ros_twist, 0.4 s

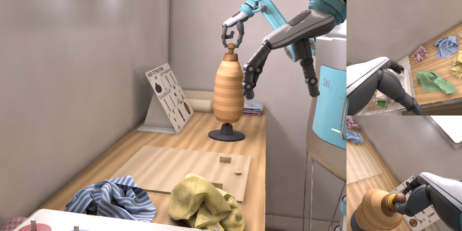R 220 -696 1177, 0 0 -100, 100 -6 0, 18, tips 17 25 124, 14 71 125, 6 44 70. L 409 319 1169, 0 0 -100, -100 0 0, 96, tips 15 12 123, 21 -106 124, 4 -106 125. Base. Camera 685 982 1289, -13 -96 -24, -99 13 2

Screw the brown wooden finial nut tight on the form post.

right_twist: {linear: {x: 0.000, y: 0.000, z: 0.000}, angular: {x: 0.00, y: 0.00, z: 0.00}}
right_gripper: {position: 0.014}
right_thumb: {thumb_x: -0.050, thumb_y: 0.019, thumb_z: 0.000}
right_index: {index_x: 0.048, index_y: -0.019, index_z: 0.000}
right_middle: {middle_x: 0.000, middle_y: 0.000, middle_z: 0.000}
left_twist: {linear: {x: 0.000, y: 0.000, z: 0.000}, angular: {x: 0.00, y: 0.00, z: 0.00}}
left_gripper: {position: 0.096}
left_thumb: {thumb_x: 0.000, thumb_y: 0.000, thumb_z: 0.000}
left_index: {index_x: 0.000, index_y: 0.000, index_z: 0.000}
left_middle: {middle_x: 0.000, middle_y: 0.000, middle_z: 0.000}
cmd_vel: {linear: {x: 0.000, y: 0.000}, angular: {z: 0.000}}
